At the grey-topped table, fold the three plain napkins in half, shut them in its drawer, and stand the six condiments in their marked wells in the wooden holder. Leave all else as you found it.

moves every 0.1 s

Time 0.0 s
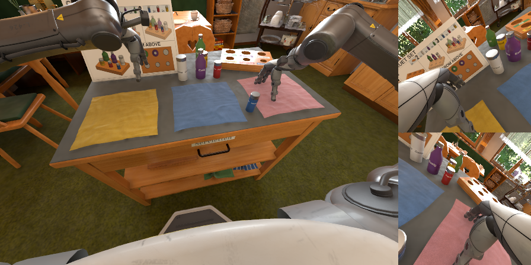C552 R566582369500600500483500599104t509490633i525612635m507613635r489613631e639552295 L446561369500600500517500401103t509510633i525388635m507387635r489387631e374530299

R499499499 L499499499
R499497499 L499497499
R500491499e499493502 L499491499e501493501
R500482499e499485502 L500483499e501485501
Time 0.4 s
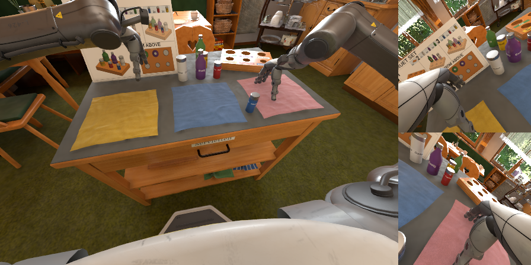C552 R566581369500600500483500599104t509490633i525612635m507613635r489613631e639552294 L446561369500600500517500401103t509510633i525388635m507387635r489387631e374531298

R499474498e499480502 L500475498e501479501
R499473498e498479503 L499474498e501478501
R499474499e499479503 L499475499e501478501
R499478500e499480502 L499478499e501479501
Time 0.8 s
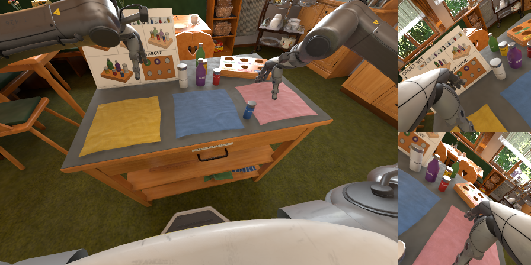C552 R566580369500600500483500599104t509490633i525612635m507613635r489613631e639552295 L446559369500600500517500401103t509510633i525388635m507387635r489387631e375530299

R499478499e499480502 L500478499e501480501
R500479499e499481502 L499479499e501481501
R500479499e499482502 L499480499e500482501
R500479499e499481502 L499479498e500481501
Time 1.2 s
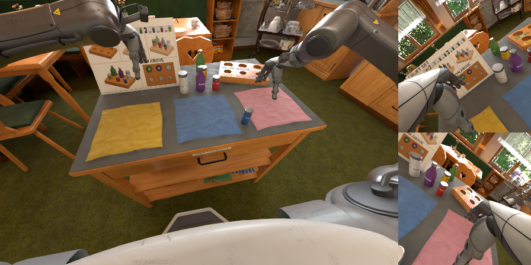C552 R566580369500600500483500599104t509490633i525612635m507613635r489613631e639552295 L446560369500600500517500401103t509510633i525388635m507387635r489387631e375530299

R499481499e499481501 L500481498e500481501
R499487498e499486501 L499487499e500486501
L499495499
hold
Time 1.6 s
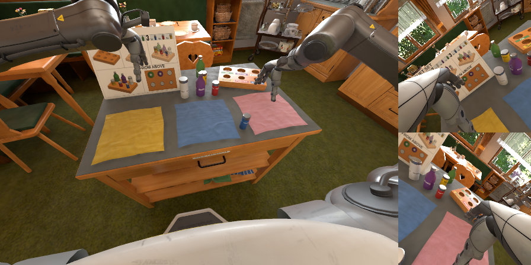C552 R566582369500600500483500599104t509490633i525612635m507613635r489613631e639552295 L446562369500600500517500401103t509510633i525388635m507387635r489387631e374530299

hold
hold
hold
B498502500
B490508500
